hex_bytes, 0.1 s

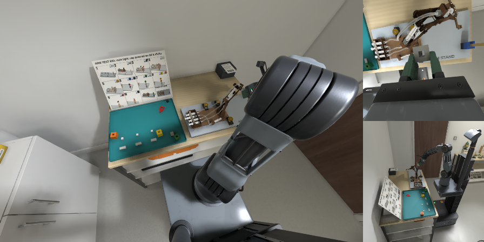R 324 449 472, -16 85 51, 95 0 30, 29. Base. Camera 682, 0 82 57, 100 0 0

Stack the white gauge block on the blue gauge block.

7E695F800800800800FFF800800800
